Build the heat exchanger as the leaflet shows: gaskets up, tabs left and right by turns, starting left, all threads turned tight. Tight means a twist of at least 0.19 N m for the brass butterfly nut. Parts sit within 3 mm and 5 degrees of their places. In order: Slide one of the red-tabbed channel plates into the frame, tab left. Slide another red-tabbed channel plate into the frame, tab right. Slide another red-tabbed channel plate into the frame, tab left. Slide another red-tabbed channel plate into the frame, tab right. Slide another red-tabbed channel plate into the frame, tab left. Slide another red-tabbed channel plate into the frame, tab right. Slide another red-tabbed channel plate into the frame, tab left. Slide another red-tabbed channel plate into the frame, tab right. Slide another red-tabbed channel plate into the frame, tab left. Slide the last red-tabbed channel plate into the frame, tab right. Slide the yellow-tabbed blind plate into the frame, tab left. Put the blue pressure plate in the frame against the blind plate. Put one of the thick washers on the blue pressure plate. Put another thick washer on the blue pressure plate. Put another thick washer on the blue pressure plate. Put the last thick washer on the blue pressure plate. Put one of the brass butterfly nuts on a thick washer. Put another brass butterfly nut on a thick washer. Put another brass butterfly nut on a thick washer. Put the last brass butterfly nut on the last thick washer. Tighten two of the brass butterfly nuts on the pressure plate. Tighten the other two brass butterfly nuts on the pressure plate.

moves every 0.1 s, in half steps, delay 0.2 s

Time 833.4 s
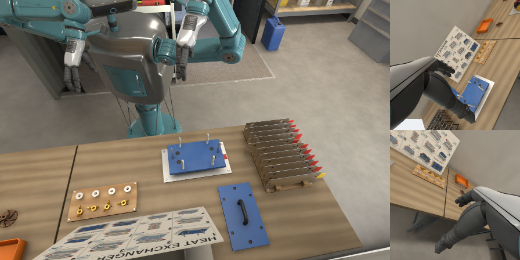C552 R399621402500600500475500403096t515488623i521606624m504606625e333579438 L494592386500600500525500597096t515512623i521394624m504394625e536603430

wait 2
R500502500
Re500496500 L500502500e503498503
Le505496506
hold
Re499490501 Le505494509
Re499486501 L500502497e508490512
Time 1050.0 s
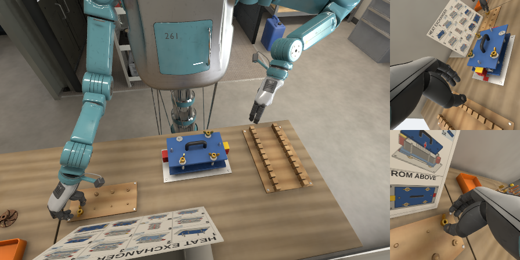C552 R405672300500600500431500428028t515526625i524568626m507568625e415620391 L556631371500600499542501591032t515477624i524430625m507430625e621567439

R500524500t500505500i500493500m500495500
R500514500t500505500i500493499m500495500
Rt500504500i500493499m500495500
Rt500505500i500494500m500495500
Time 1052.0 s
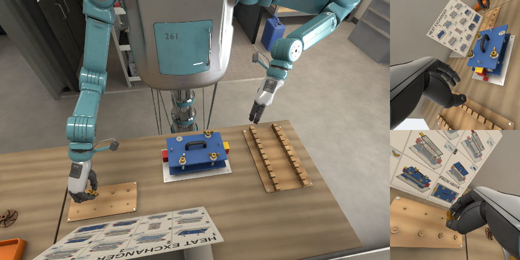C552 R423660313499600500489500401008t515535624i524558626m507558625e401624406 L556631371500600499542501591032t515477624i524430625m507430625e621567439

R572470553501422499500
R572470553501422499500
R573472552501422499500
R573472552501422499500
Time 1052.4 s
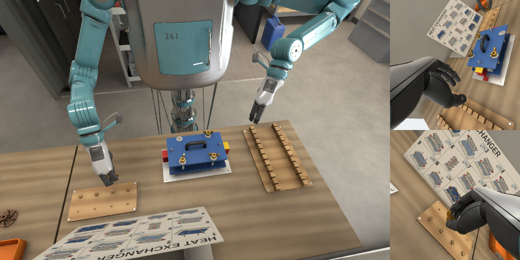C552 R438654325499600500545500411008t515535624i524558625m507558625e392620407 L556631371500600499542501591032t515477624i524430625m507430625e621567439

R572470553501422499500
R572470553501422499500
R572472550501422499500
R572474550501422499500
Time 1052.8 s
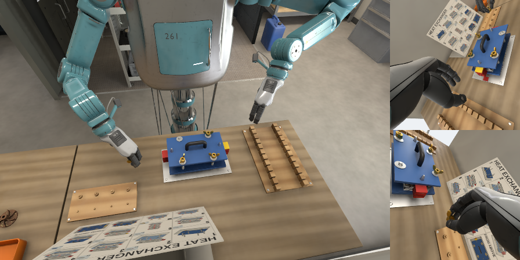C552 R452649335499600499583501444008t515535624i524558625m507558625e390616403 L556631371500600499542501591032t515477624i524430625m507430625e621567439

R572480550501422499500
R573488552501422499500e557498452
R573496552501424499500
R571504552501426499500
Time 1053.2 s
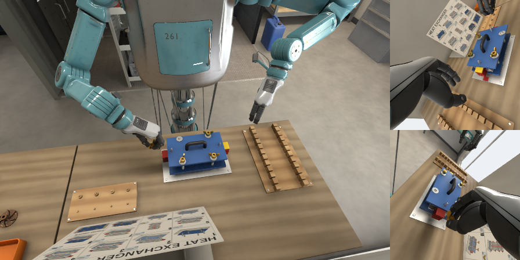C552 R469643348499600499600501505008t515535624i524558625m507558625e398614391 L556631371500600499542501591032t515477624i524430625m507430625e621567439

R567514547501430499500t502509497m500498499
R554528540500442500500t502510497
R539538529500458500500
R522534518500476500500
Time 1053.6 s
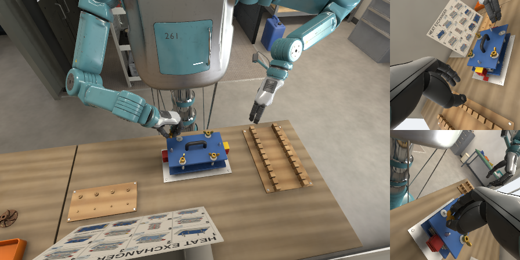C552 R484645359500600500583500555008t515535624i524558625m507558624e412614383 L556631371500600499542501591032t515477624i524430625m507430625e621567439

R510522507500490500500
R503510500t502506498i499494498m500499500
hold
R500500500500500500500
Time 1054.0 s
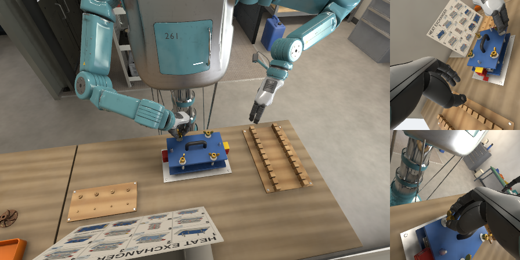C552 R488651362500600500573500568009t515535624i524558625m507558624e416614383 L556631371500600499542501591032t515477624i524430625m507430625e621567439

Rt502507498
hold
R499500499
R497502500
R497506500
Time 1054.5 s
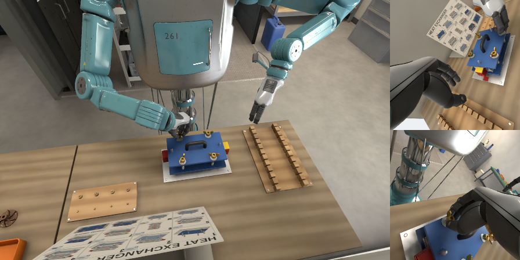C552 R488651362500600500573500568009t515534624i524558625m507558625e416614383 L556631371500600499542501591032t515477624i524430625m507430625e621567439

R497510500
R499510499
R500508500500508500500
R500504500500550500500
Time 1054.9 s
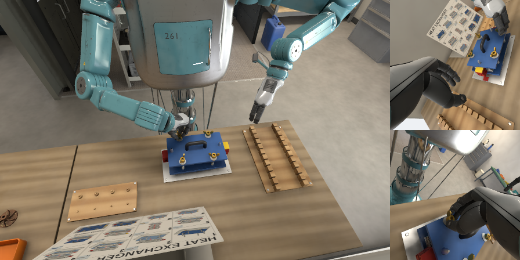C552 R487653362500600500573500568009t515534624i524558625m507558625e416615384 L556631371500600499542501591032t515477624i524430625m507430625e621567439

R500502500500594500500
R500502500500616500500t503508498i499494498e456542585
R500500500500614500500t502507498i499495498
R500498500499574499500t501502500i499499500m500499500
